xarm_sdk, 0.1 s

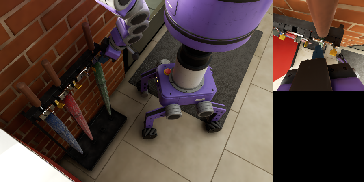R 429 63 684, 55 -11 -83, -20 -98 0, 0. Base. Camera 335 637 1370, -4 -51 -86, -100 10 -1
arm.set_servo_cartesian([428.9, 63.1, 684.0, -179.9, -34.3, -11.6])
arm.set_gripper_position(0)
base.move(0.0, 0.0, 0.0)

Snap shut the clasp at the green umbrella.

arm.set_servo_cartesian([429.1, 60.4, 683.7, -179.9, -34.3, -11.6])
base.move(0.0, 0.1, 0.0)
